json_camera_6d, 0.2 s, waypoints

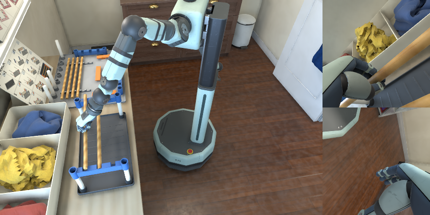R 381 -244 1976, 29 22 93, -96 7 28, 81, tips 13 -10 103, 18 89 104, 3 90 105, -11 90 102. L -330 96 1075, 2 68 73, 90 -32 28, 0, tips 13 -39 102, 19 -47 104, 5 -46 103, -8 -36 46. Base. Camera 1854, 0 -67 -74
{"right": {"position": [0.381, -0.244, 1.976], "rotation": [0.006, 0.972, -0.234, -0.958, 0.073, 0.277], "gripper": 0.081, "thumb": [0.013, -0.010, 0.103], "index": [0.018, 0.089, 0.104], "middle": [0.003, 0.090, 0.105], "ring": [-0.011, 0.090, 0.102]}, "left": {"position": [-0.330, 0.096, 1.075], "rotation": [-0.427, -0.657, 0.622, 0.904, -0.324, 0.278], "gripper": 0.000, "thumb": [0.013, -0.039, 0.102], "index": [0.019, -0.047, 0.104], "middle": [0.005, -0.046, 0.103], "ring": [-0.008, -0.036, 0.046]}, "base": [0.000, 0.000, 0.000]}

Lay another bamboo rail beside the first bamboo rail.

{"right": {"position": [0.381, -0.244, 1.976], "rotation": [0.006, 0.972, -0.236, -0.958, 0.073, 0.277], "gripper": 0.081, "thumb": [0.013, -0.010, 0.103], "index": [0.018, 0.089, 0.104], "middle": [0.003, 0.090, 0.105], "ring": [-0.011, 0.090, 0.102]}, "left": {"position": [-0.330, 0.104, 1.080], "rotation": [-0.427, -0.662, 0.615, 0.904, -0.324, 0.279], "gripper": 0.000, "thumb": [0.014, -0.045, 0.100], "index": [0.019, -0.044, 0.103], "middle": [0.005, -0.045, 0.102], "ring": [-0.008, -0.036, 0.047]}, "base": [0.000, 0.000, 0.000]}
